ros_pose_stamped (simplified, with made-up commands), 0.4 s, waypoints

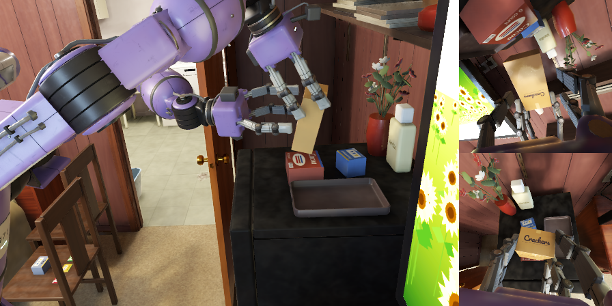R 752 80 1359, 51 6 -86, -32 -91 -25, 68. L 714 115 1311, 93 -36 1, 35 90 28, 94. Camera 576 -626 1565, 0 91 -41, 100 -4 -9
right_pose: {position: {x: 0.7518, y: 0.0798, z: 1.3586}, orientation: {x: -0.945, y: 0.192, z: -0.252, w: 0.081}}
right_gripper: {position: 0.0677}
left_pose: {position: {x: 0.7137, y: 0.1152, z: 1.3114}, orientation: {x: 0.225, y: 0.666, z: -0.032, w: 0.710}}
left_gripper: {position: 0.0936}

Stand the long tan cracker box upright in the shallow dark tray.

right_pose: {position: {x: 0.8146, y: 0.0064, z: 1.3231}, orientation: {x: -0.940, y: 0.064, z: -0.334, w: -0.007}}
right_gripper: {position: 0.0649}
left_pose: {position: {x: 0.6484, y: 0.1413, z: 1.3104}, orientation: {x: 0.224, y: 0.666, z: -0.031, w: 0.711}}
